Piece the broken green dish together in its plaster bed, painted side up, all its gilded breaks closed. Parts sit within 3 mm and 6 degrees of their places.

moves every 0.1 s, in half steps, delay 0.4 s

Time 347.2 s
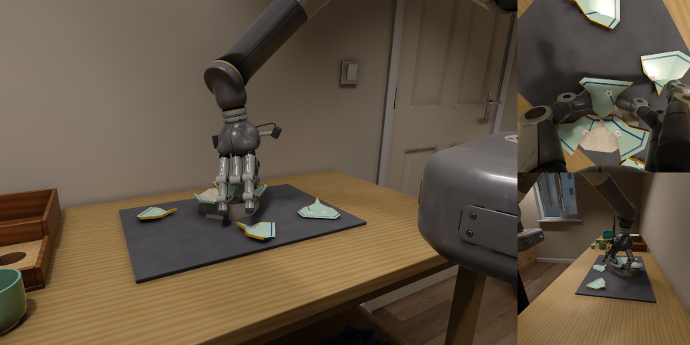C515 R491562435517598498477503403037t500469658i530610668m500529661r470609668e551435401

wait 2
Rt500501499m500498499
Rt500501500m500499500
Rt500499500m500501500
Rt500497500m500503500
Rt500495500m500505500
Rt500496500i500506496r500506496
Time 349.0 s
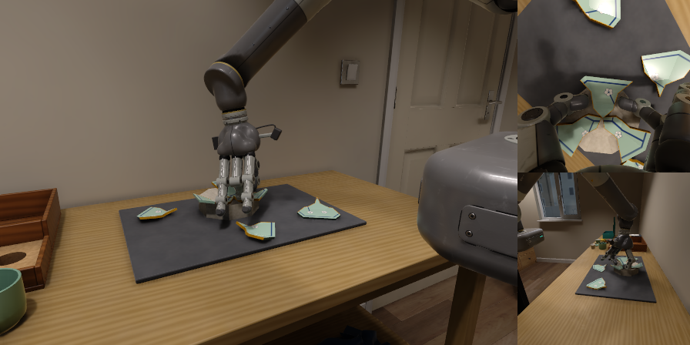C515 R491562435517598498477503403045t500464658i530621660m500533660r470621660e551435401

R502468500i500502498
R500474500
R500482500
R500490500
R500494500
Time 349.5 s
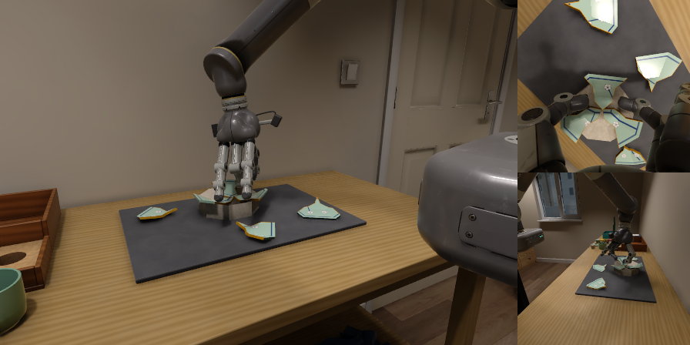C515 R491553435517598499477503403045t500464658i530625657m500533660r470624657e553430398

hold
hold
hold
Rm500494503r500497502
Rm500500503
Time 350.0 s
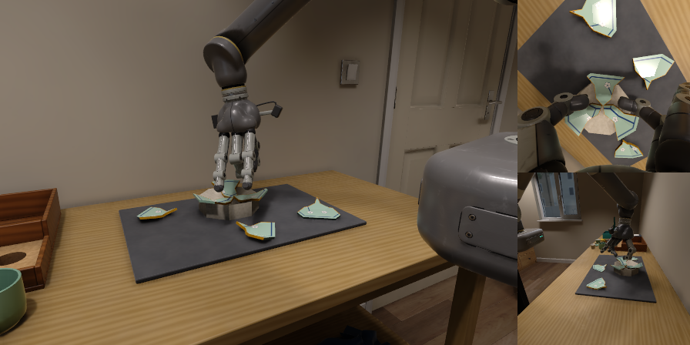C515 R491550435517598498477503403045t500464658i530623659m500533660r470625657e554429397

Rm500501503r500498502
Rm500505503
Rm500504503
Rm500504503
Rm500504503
Rm500504503
Rm500504503
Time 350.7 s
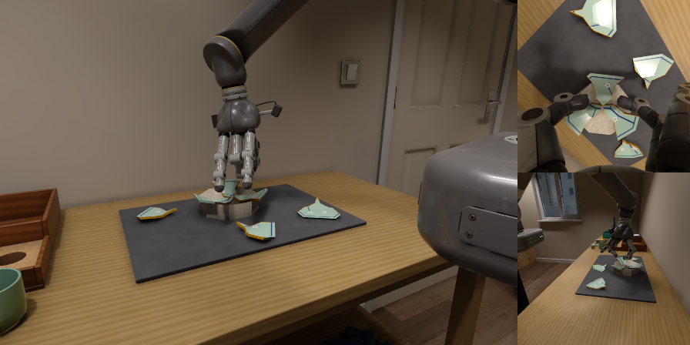C515 R491550435517598498477503403046t500464658i530623659m500534664r470622659e554429397

Rm500504503
Rm500504503
Rm500504502
Rm500504502
Rm500504502
Rm500504502
Rm500504502
Rm500504502
Rm500504502
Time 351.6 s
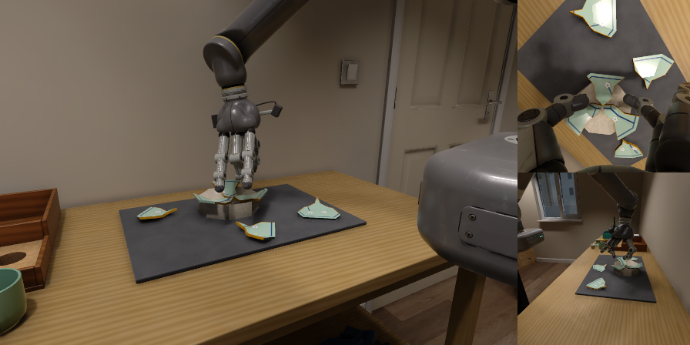C515 R491550435517598498477503403059t500464658i530623659m500547673r470622659e554429397

Rm500504502
Rm500504502
Rm500504502
Rm500505501
Rm500505501
Rm500505501
Rm500503501
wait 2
R500498500500510500500
R500498498500522502500
R502498496500538506500
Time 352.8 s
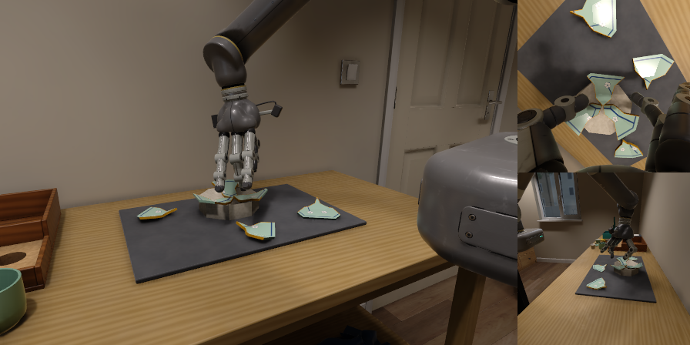C515 R491550435517598498477503403073t500464658i530623659m500561678r470622659e554429397

R506496496502554508500
R508496494502572508500
R506496492504584508500
R506500492506586508500e525478489
R508502492506586508500
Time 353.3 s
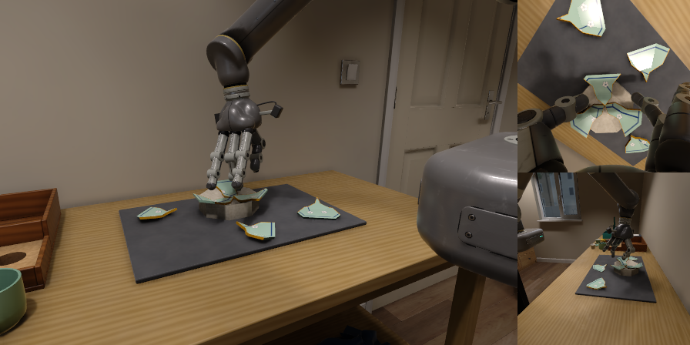C515 R492549434513599495450502413073t500464658i530623659m500560678r470622659e555428397

R508506492508588508500
R507506490510584507500
R505506490508570504500
R504506492506554504500
R502504496504534502500
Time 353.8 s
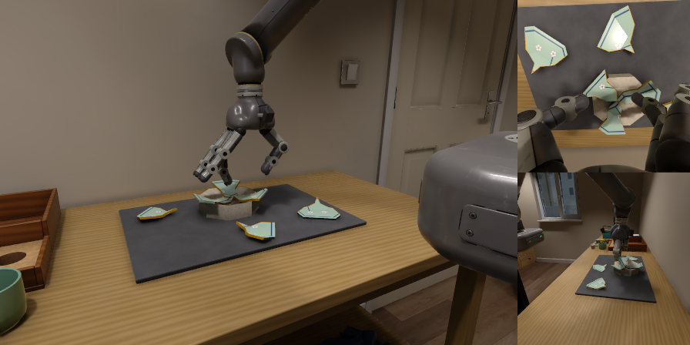C515 R493550432500600495403499478073t500464658i530623659m500560678r470622659e560421393

R500500498502516500500
R500500500500506500500
hold
hold
hold
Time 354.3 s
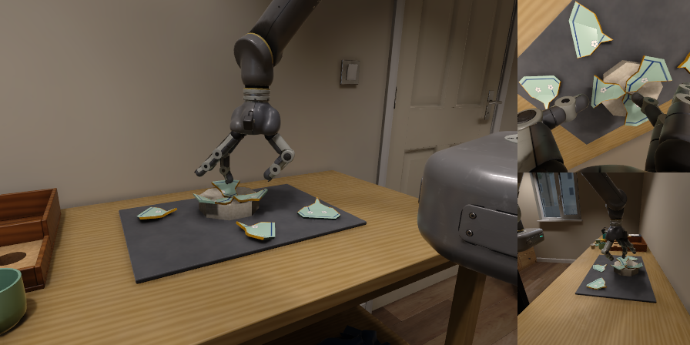C515 R494551430497600501403496522073t500464658i530623659m500560678r470622659e558417388

R500508500
R502516500
R502520500
R500522500
R500524500
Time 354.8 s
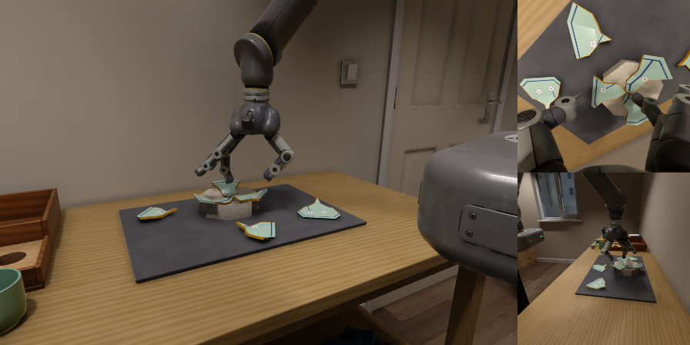C515 R494551431496600501403496523073t500464658i530623659m500560678r470622659e558417388

R500524500
R500520500
R500516500
R500512500
R500508500
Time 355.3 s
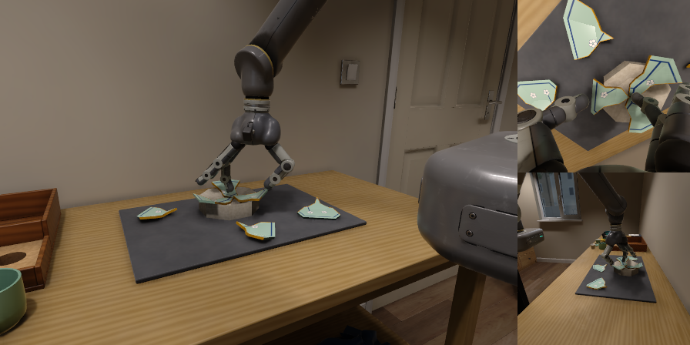C515 R494558431497600500403497523073t500464658i530623659m500560678r470622659e556420391

R500504500
hold
hold
R502500500
R506500502
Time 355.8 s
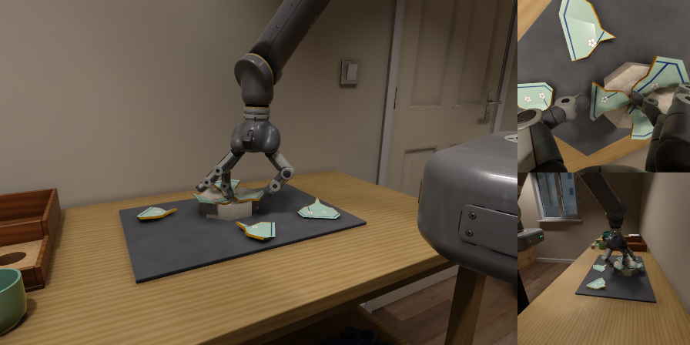C515 R494561431496600501403496523073t500464658i530623659m500560678r470622659e555422392

R506500504
R504500502
R504500502
R504500502
R504500502
R504500502
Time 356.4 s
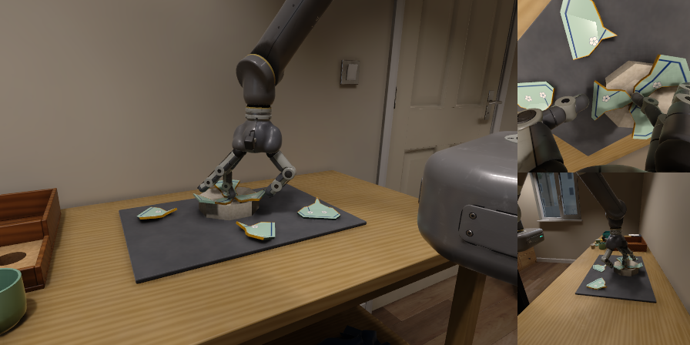C515 R495561431496600501403496523073t500464658i530623659m500560678r470622659e555422392

hold
R500498500
R498492498
R496486498
R496476498
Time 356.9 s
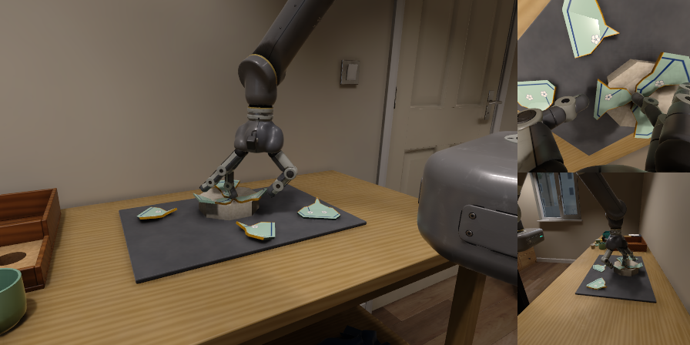C515 R496561432496600501403496523073t500464658i530623659m500561678r470622659e556422392

R496468498
R498462498
R500460500
R502464500
R500474500
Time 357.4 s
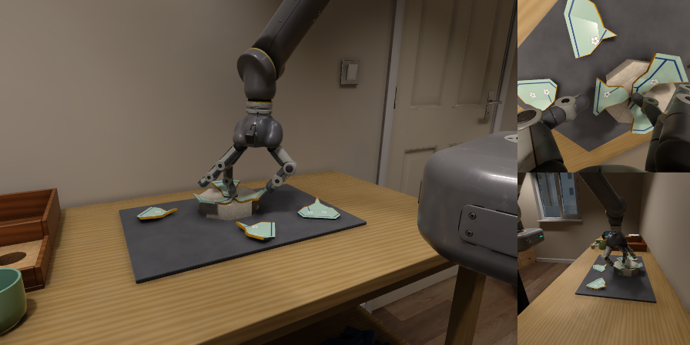C515 R495556431496600501403496523073t500464658i530623659m500561678r470622659e557419390

R500486500
hold
hold
hold
Ri500496504m500509500r500490508
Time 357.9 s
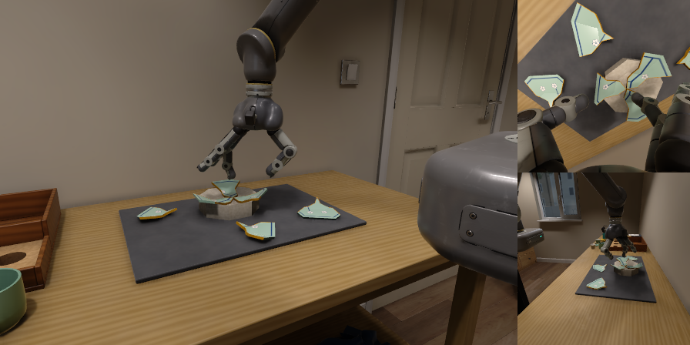C515 R495548431496600501403496523073t500464658i530623659m500561678r470622659e559415386

Ri500487510r500487510
Ri500490508m500509500r500487510
Rm500507500r500490506
Ri500502498m500506500
Ri500503498
Rr500494503
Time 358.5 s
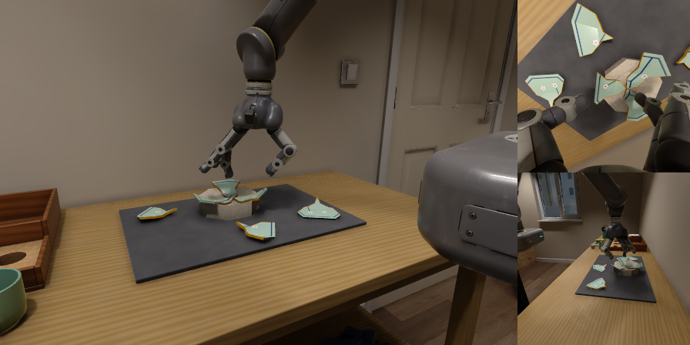C515 R495548431496600501403496523081t500464658i530611668m500569678r470611668e559415386

Ri500504497r500493503
Ri500501499r500493503
Rr500494502
Ri500503498r500494502
Rr500494502
R500500494i500504497r500494502
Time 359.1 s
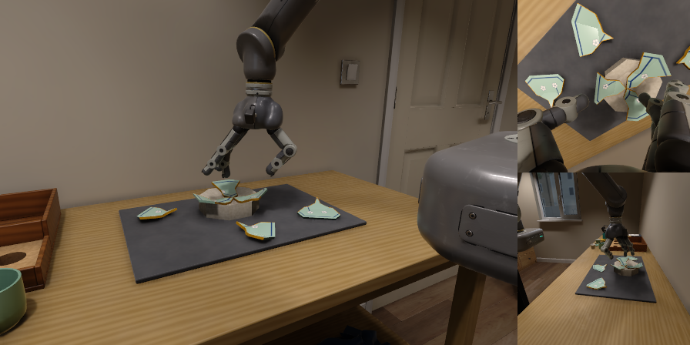C515 R495548431496600501403496523087t500464658i530611668m500574678r470600674e559415386

R506504470502496506500i500501499r500494502
R509508438503490512500i500498501r500495501e531476478
R517516409505486518500i500495503r500495501
R518526397503486522500i500494504r500496500
R515526419501488518500i500494504r500496500
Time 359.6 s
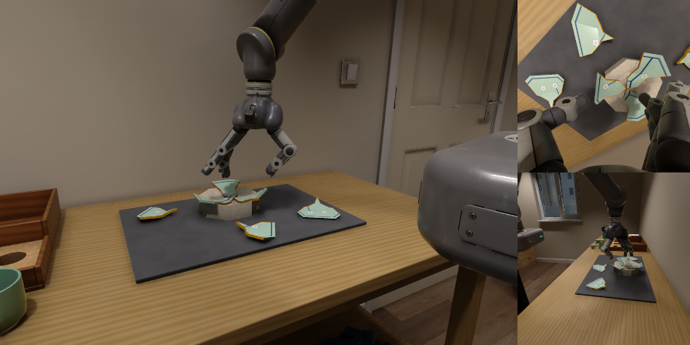C515 R495548430496600501403496522087t500464658i530612668m500574678r470591677e560414385

R509518450501492510500i500495503r500495500
R503510478i500498501r500495501
R500504494498500502500i500499500r500494500
Ri500499500r500494500
Ri500497501r500495500
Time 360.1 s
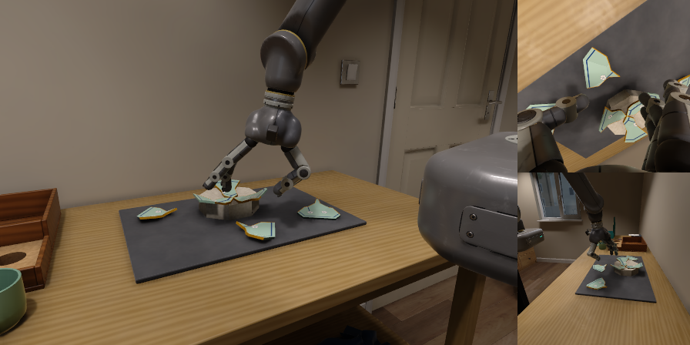C515 R499553408480598503403480511087t500464658i530605672m500574678r470583678e567408378

Ri500496502r500496500
Ri500495502
R500500500i500496502
Ri500496501
Ri500496501
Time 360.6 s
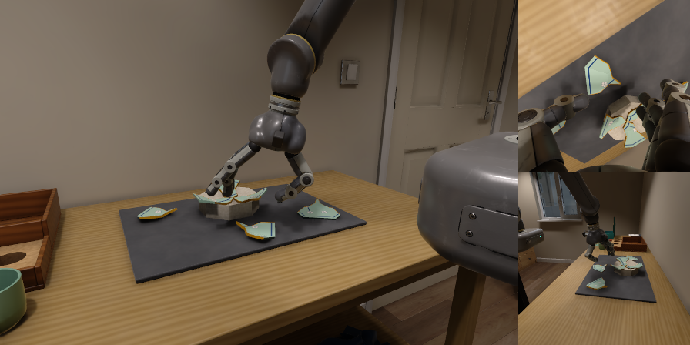C515 R499554407479598502403479510087t500464658i530601673m500574678r470575678e568408379

hold
Ri500496501
Ri500495501
Ri500495501
Ri500495501
Ri500495501
R500508500i500495501
R500520500i500495501
R498530500i500495500
R498536500i500495500
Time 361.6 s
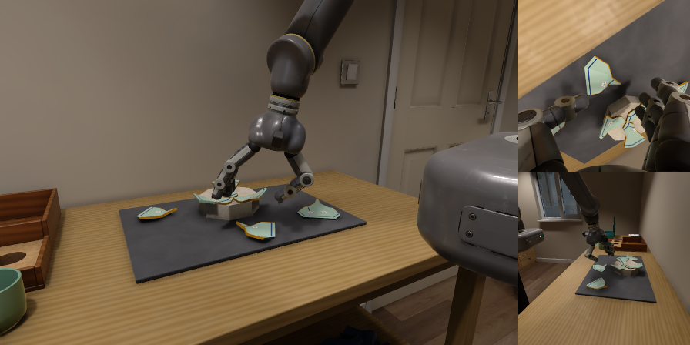C515 R499554407479598502403479510087t500464658i530588677m500574678r470573678e568408379

R498536500i500495500
R498536500i500495500
R500532500i500495500
R500526500i500495500
R500518500
